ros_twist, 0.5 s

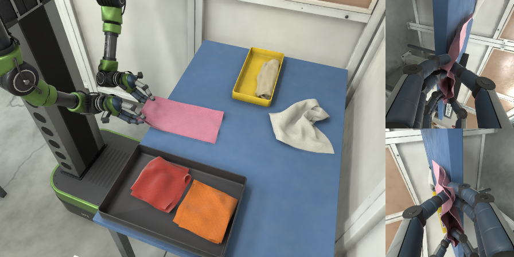R 344 -35 18, 94 10 -31, -31 0 -95, 0, tips 0 -7 146, 12 5 148, -12 6 147. L 333 68 24, 94 -18 -30, 31 0 95, 0, tips 0 5 146, 12 -7 147, -12 -5 148. Base. Camera 841 -711 892, -25 61 -75, 92 38 0

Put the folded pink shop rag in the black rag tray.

right_twist: {linear: {x: 0.015, y: -0.004, z: 0.052}, angular: {x: 0.00, y: 0.20, z: 0.00}}
right_gripper: {position: 0.000}
right_thumb: {thumb_x: 0.000, thumb_y: 0.003, thumb_z: -0.001}
right_index: {index_x: 0.000, index_y: -0.002, index_z: -0.001}
right_middle: {middle_x: 0.000, middle_y: 0.000, middle_z: 0.000}
left_twist: {linear: {x: 0.017, y: -0.003, z: 0.049}, angular: {x: 0.01, y: 0.21, z: 0.00}}
left_gripper: {position: 0.000}
left_thumb: {thumb_x: 0.000, thumb_y: 0.000, thumb_z: 0.000}
left_index: {index_x: 0.000, index_y: 0.000, index_z: 0.000}
left_middle: {middle_x: 0.000, middle_y: 0.000, middle_z: 0.000}
cmd_vel: {linear: {x: 0.000, y: 0.000}, angular: {z: 0.000}}
